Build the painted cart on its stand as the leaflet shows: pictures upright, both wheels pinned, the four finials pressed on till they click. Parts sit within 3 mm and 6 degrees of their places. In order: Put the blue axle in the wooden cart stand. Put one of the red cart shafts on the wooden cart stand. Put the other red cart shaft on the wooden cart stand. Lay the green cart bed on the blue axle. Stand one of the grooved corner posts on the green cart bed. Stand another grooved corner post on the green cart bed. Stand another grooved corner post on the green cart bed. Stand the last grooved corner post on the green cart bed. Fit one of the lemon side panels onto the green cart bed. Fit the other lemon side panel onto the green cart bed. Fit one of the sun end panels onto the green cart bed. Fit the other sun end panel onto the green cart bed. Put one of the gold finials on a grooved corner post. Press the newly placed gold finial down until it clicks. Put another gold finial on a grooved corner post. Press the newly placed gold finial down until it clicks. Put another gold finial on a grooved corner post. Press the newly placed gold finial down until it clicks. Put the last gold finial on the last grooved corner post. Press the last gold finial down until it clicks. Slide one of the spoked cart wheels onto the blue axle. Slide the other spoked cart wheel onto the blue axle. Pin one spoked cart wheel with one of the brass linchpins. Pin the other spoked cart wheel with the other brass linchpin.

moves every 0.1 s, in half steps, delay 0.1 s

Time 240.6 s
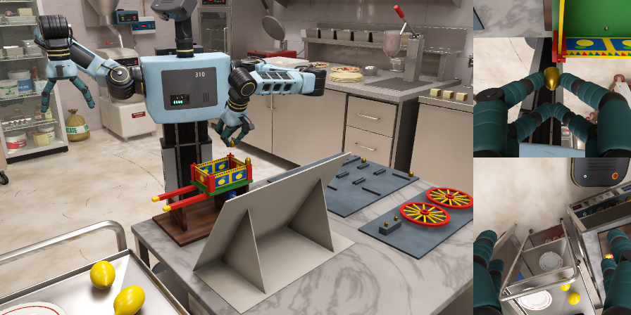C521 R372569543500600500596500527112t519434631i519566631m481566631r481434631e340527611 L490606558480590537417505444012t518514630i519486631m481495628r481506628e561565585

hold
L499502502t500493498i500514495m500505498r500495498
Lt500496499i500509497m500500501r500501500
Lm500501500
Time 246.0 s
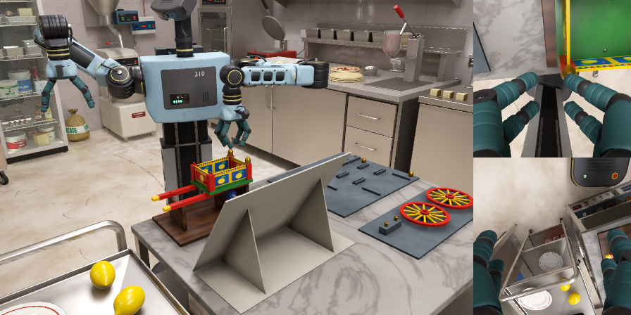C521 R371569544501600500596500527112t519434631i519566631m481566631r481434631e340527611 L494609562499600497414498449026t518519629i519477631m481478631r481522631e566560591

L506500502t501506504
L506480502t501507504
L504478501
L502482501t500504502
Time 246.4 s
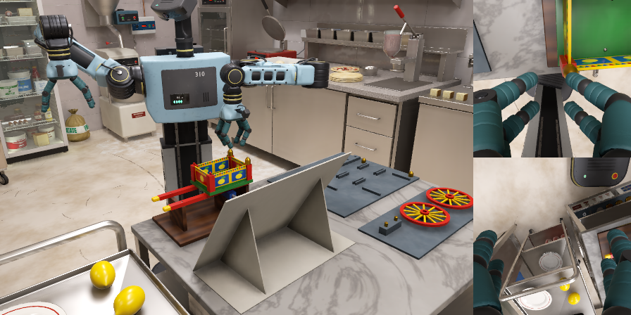C521 R372569543500600500596500527112t519434631i519566631m481566631r481434631e340527611 L495607562499600498414499449031t519524632i519477631m481478631r481522631e566559591

Lt499499499
Lt499497498
hold
Lt500498499
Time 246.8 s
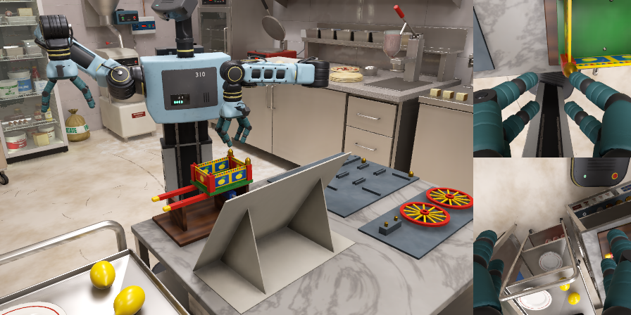C521 R372568543500600500596500527112t519434631i519566631m481566631r481434631e340527611 L495606562500600500414500449030t518524632i519477631m481478631r481522631e565558591

L504494501500498500500
L510472503501486498500
L521446506499472498500
L550434513497450495500
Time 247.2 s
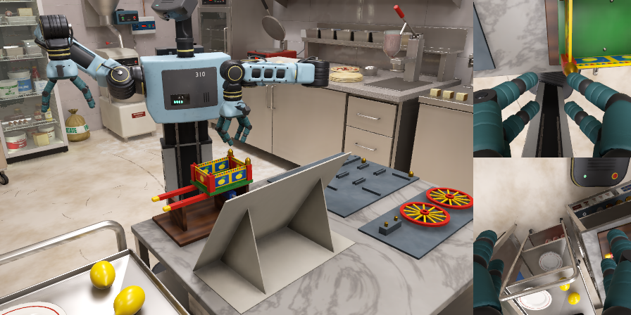C521 R372569543500600500596500527112t519434631i519566631m481566631r481434631e340527611 L495604562501600500416500446029t519523631i519477631m481478631r481522631e565557591

L584438519498434493500
L618454524497418491500
L640474529497410491500
L649490532495406490500
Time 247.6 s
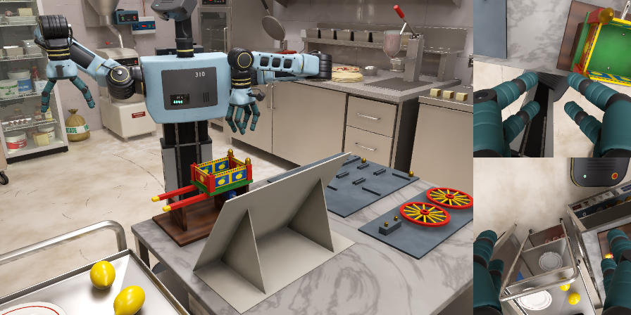C521 R372569543500600500596499527112t519434631i519566631m481566631r481434631e340527611 L508595564504600499440501420029t519523631i519477631m481478631r481522631e573554604

L653502533493404489500
L653510533491404489500
L653516533491404489500
L653520533489404488500
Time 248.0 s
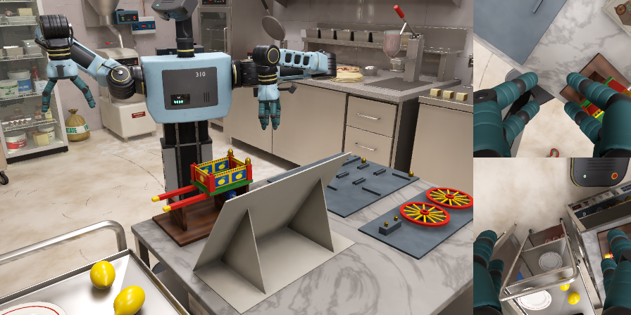C521 R372568543500600500596500527112t519434631i519566631m481566631r481434631e340527611 L532595568509600498486499401029t519523631i519477631m481478631r481522631e579558625

L653524533488404490500
L653526533486404490500
L651530532484404489500
L651534532484404489500
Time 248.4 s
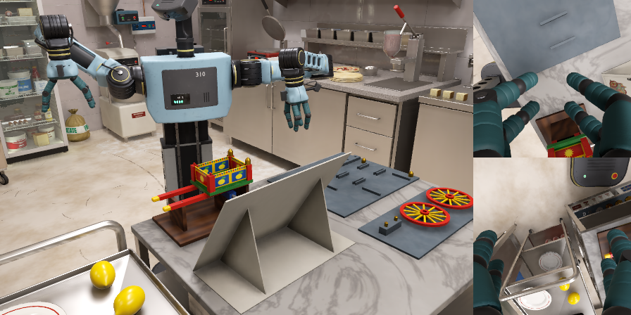C521 R372568543500600500596500527112t519434631i519566631m481566631r481434631e340527611 L555598573514599498536493407029t519523631i519477631m481478631r481522631e579561643

L651538532483404489500e484514576
L651540532481404488500e485514564
L649542532480404490500e486512554
L649542532478404489500e487508544
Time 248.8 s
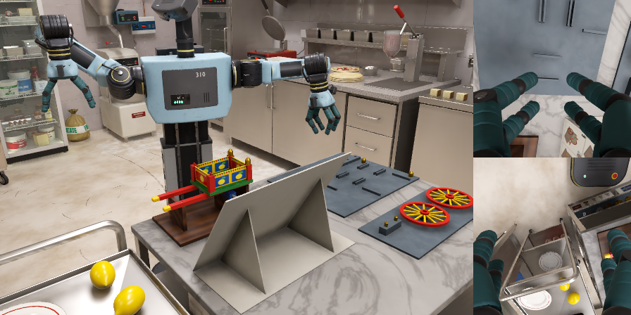C521 R372568543500600500596500527112t519434631i519566631m481566631r481434631e340528611 L578604577519598497577483438029t519523631i519477631m481478631r481522631e576563654

L649544532476406489500e490506533
L649544532474406488500e491504524
Re498500499 L649544532474406490500e494506513
L647546531472406490500
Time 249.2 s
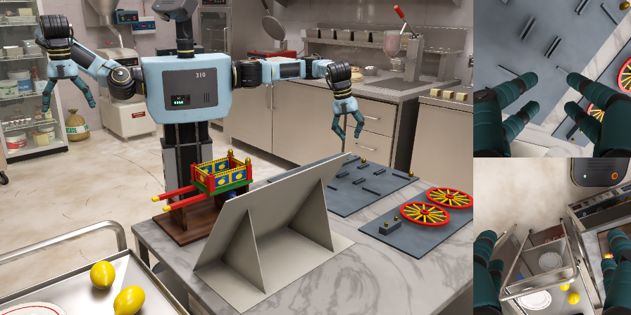C521 R372568543500600500596500527112t519434631i519566631m481566631r481434631e340528611 L601611581525597497596475485029t519523631i519477631m481478631r481522631e575564658

L647546531472406490500
L647546531469408491500
L647546533469408491500
L647548531467408490500
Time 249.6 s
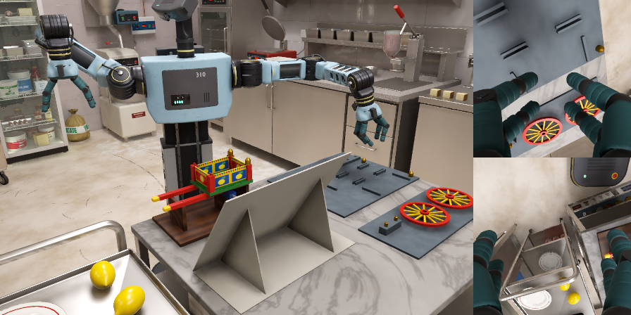C521 R372568543500600500596500527112t519434631i519566631m481566631r481434631e340528611 L624618585530595496589474537029t519523631i519477631m481478631r481522631e575564656

L645552531465408490500
L641556529465410490500
L638562528464410489500
L624572526463414491500
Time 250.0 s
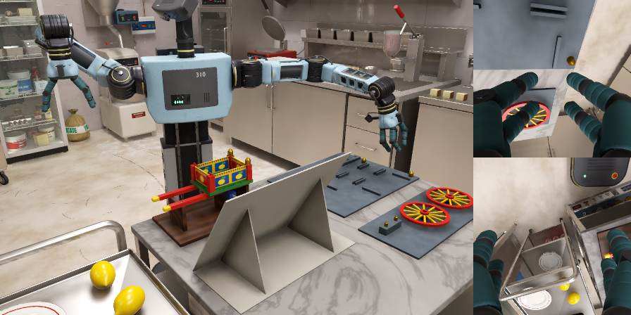C521 R372568543500600500596500527112t519434631i519566631m481566631r481434631e340528611 L647626589535594495560482578029t519523631i519477631m481478631r481522631e578565647

L608580524465420490500
L578586519471434491500
L550582515478450491500
L524560509485468494500
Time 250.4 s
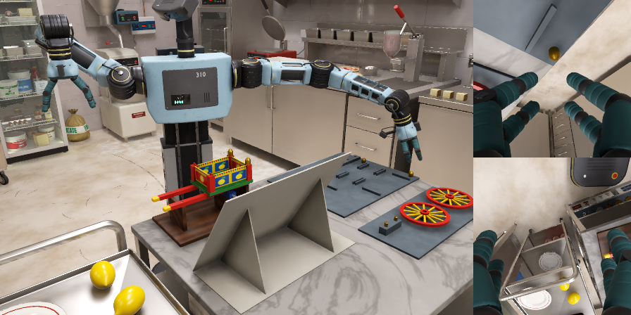C521 R372568543500600500596500527112t519434631i519566631m481566631r481434631e340528611 L663639592539592495523496597029t519523631i519477631m481478631r481522631e579569635

L511534505
hold
hold
hold
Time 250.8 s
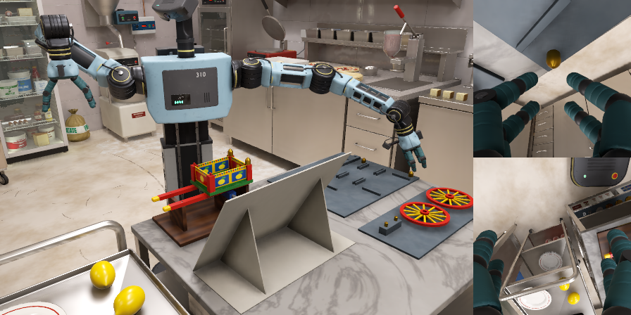C521 R372568543500600500596500527112t519434631i519566631m481566631r481434631e340528611 L665645593542591494513500599029t519523631i519477631m481478631r481522631e579570632

hold
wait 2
L496498501
hold
L496496501
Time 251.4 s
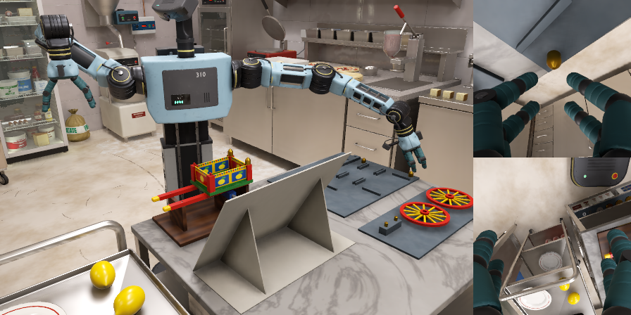C521 R372568543500600500596500527112t519434631i519566631m481566631r481434631e340528611 L665645593542591495513500599029t519523631i519477631m481478631r481522631e579570633

hold
hold
L498498501
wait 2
L499500504
L500506506
L500520506
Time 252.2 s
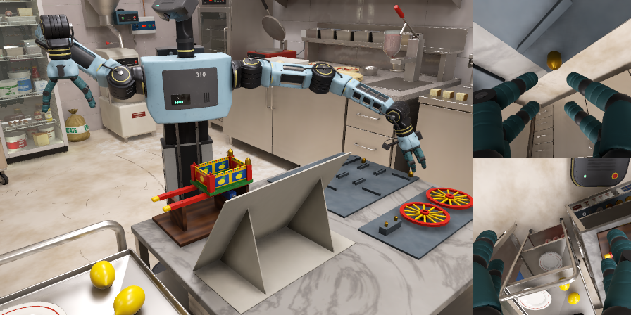C521 R372568543500600500596500527112t519434631i519566631m481566631r481434631e340528611 L665645593542591495513500599029t519523631i519477631m481478631r481522631e579570633

L499532504
L498536501
L499532502e496510478
L498520501
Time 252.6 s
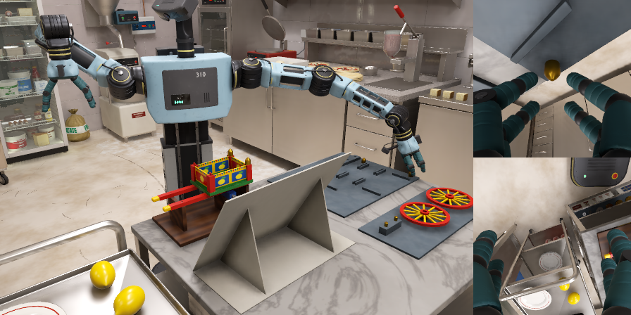C521 R372568543500600500596500527112t519434631i519566631m481566631r481434631e340528611 L665651593542591495513500599029t519523631i519477631m481478631r481522631e579573630

hold
hold
hold
hold
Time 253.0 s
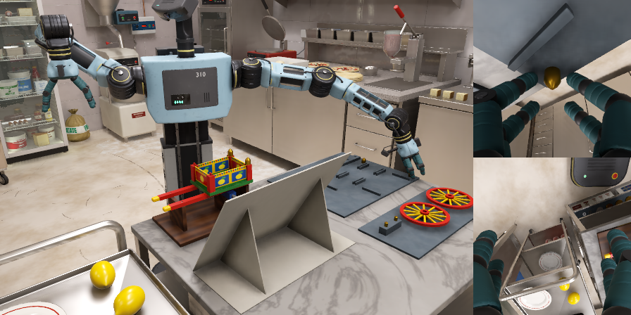C521 R372568543500600500596500527112t519434631i519566631m481566631r481434631e340528611 L665652593542591494513500599029t519523631i519477631m481478631r481522631e579573629

hold
Lt500488500i500512500m500512500r500489500
hold
Lt500498499i500504499m500503499r500497499
Lt500495498i500508497m500508497r500492497
Lt500495497i500509496m500507497r500493497
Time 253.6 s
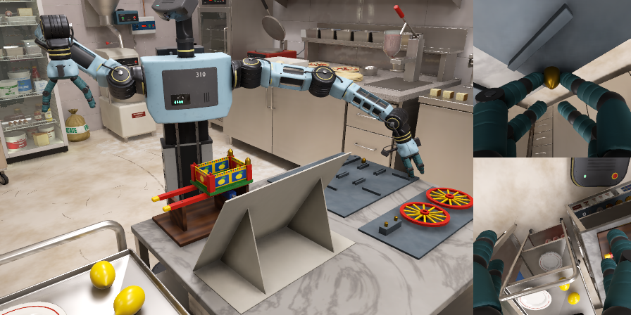C521 R372568543500600500596500527112t519434631i519566631m481566631r481434631e340528611 L665652593542591495513500599016t519516631i519484631m481486631r481515631e579573629

hold
hold
hold
L496468501502502501500
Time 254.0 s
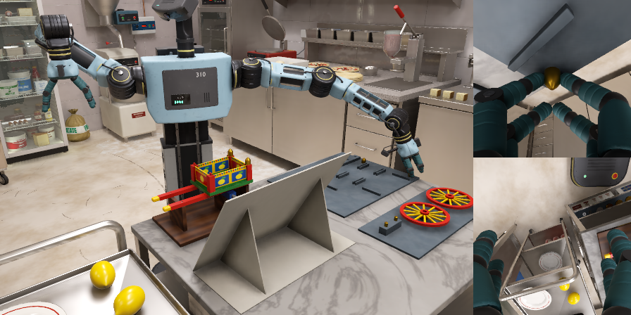C521 R372568543500600500596500527112t519434631i519566631m481566631r481434631e340528611 L665652593542591495513500599014t519515630i519485631m481493628r481508628e579573629

L486438498502506501500
L455414489505514504500
L420408481508524507500t500494498i500510496m500502499r500497499
L386412468510534509500t500492498i500512496m500504498r500495498
